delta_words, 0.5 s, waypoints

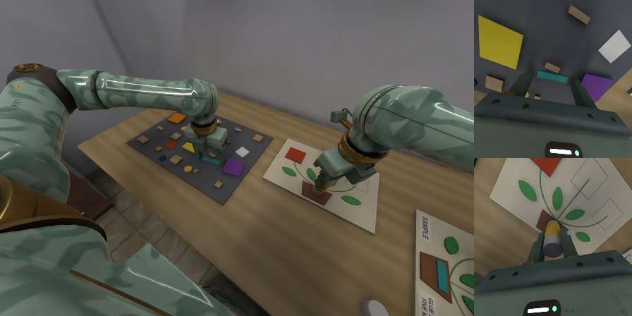R 222 336 221, 2 99 14, 95 -6 32, 29. L -85 394 344, 1 100 1, 94 0 -35, 72. Base. Head 32 49. Camera 414, 0 75 66, 100 0 0

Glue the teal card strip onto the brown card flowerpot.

R down 2 tipaway 0 close 10 L down 2 tipaway 0 close 16 B500500500
